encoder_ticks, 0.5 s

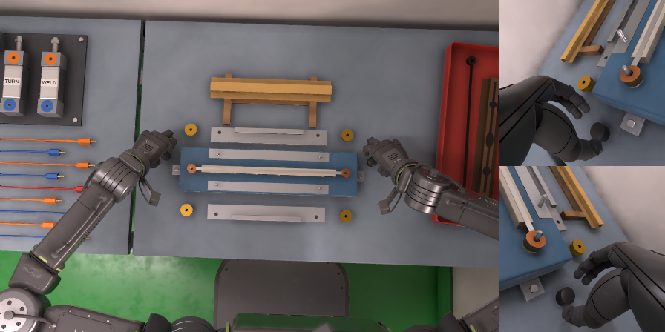R joints 110 61 -123 130 58 -46 53, 453 -167 38, 0 0 -100, 87 50 0, 36, tips 12 15 104, 20 63 106, 6 64 105, -8 34 55, -18 33 49. L joints 113 85 -123 121 82 -43 8, 455 312 38, 0 0 -100, -86 50 0, 36, tips 13 -15 105, 20 -63 106, 6 -63 105, -8 -34 55, -18 -33 50. Torso joints 600. Base. Camera 300 108 1240, 11 1 -99, 3 -100 0
3302,2747,652,3526,2704,1529,2646,36,12,15,104,20,63,106,6,64,105,-8,34,55,-18,33,49,3329,3014,654,3420,2979,1555,2134,36,13,-15,105,20,-63,106,6,-63,105,-8,-34,55,-18,-33,50,600,0,0,2048

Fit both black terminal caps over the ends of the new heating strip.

3253,2737,648,3510,2646,1552,2668,36,12,15,104,20,63,106,5,64,105,-8,34,55,-18,33,49,3292,3005,637,3410,2950,1598,2144,36,13,-15,105,20,-63,106,6,-63,105,-8,-34,55,-18,-33,49,600,0,0,2048
